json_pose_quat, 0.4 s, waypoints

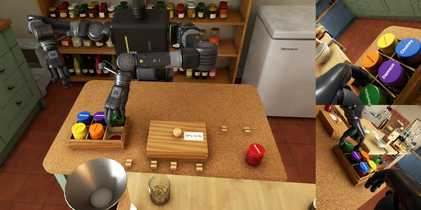R 400 -283 993, 17 12 -98, 81 55 21, 63, tips 15 8 125, 24 85 126, 7 86 126, -10 40 66, -22 39 60. L 544 -34 930, 0 0 -100, -96 30 0, 62, tips 15 -8 125, 23 -85 126, 7 -85 125, -10 -41 63, -21 -39 57. Base. Camera 1209 225 1590, -75 -10 -66, -11 99 -3
{"right": {"position": [0.400, -0.283, 0.993], "rotation": [0.048, 0.467, 0.878, 0.095], "gripper": 0.063, "thumb": [0.015, 0.008, 0.125], "index": [0.024, 0.085, 0.126], "middle": [0.007, 0.086, 0.126], "ring": [-0.010, 0.040, 0.066], "little": [-0.022, 0.039, 0.060]}, "left": {"position": [0.544, -0.034, 0.930], "rotation": [0.001, -0.594, 0.805, 0.000], "gripper": 0.062, "thumb": [0.015, -0.008, 0.125], "index": [0.023, -0.085, 0.126], "middle": [0.007, -0.085, 0.125], "ring": [-0.010, -0.041, 0.063], "little": [-0.021, -0.039, 0.057]}, "base": [0.000, 0.000, 0.000]}

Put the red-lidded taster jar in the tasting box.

{"right": {"ring": [-0.010, 0.040, 0.065], "little": [-0.021, 0.039, 0.060]}, "left": {"position": [0.544, -0.034, 0.941], "thumb": [0.015, -0.007, 0.125], "index": [0.023, -0.085, 0.125], "middle": [0.007, -0.086, 0.125], "ring": [-0.010, -0.040, 0.066], "little": [-0.021, -0.039, 0.059]}, "base": [0.001, 0.000, 0.000]}
